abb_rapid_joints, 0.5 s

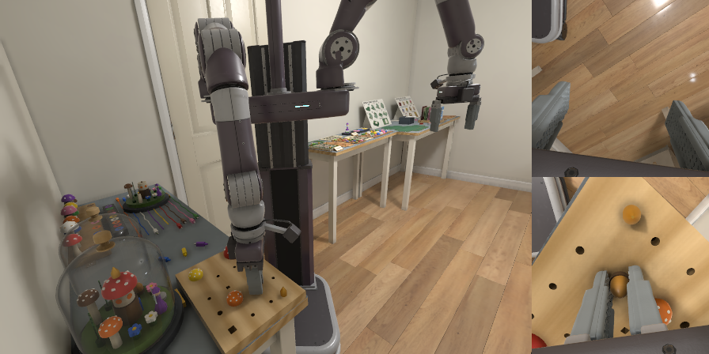R joints -17 77 22 62 2 19 103, 469 -60 814, 0 1 -100, 100 5 0, 19. L joints 89 23 32 100 0 25 -89, 68 547 1057, 0 0 -100, 0 100 0, 94. Torso joints 882. Base. Camera 879 25 1199, -94 -10 -32, -8 99 -8
T_ROB_R: MoveAbsJ [-17.1,76.8,22.1,62.3,1.9,18.6,102.7], vmax, fine, tool0;
T_ROB_R: g_MoveTo 18.5;
T_ROB_L: MoveAbsJ [88.8,23.1,32.3,100.0,0.0,24.6,-88.8], vmax, fine, tool0;
T_ROB_L: g_MoveTo 94.0;
Set_torso [882.1];
Set_base [0.0,0.0,0.0];

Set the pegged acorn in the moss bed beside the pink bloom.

T_ROB_R: MoveAbsJ [-16.2,63.9,25.2,72.9,1.3,18.0,102.4], vmax, fine, tool0;
T_ROB_R: g_MoveTo 13.8;
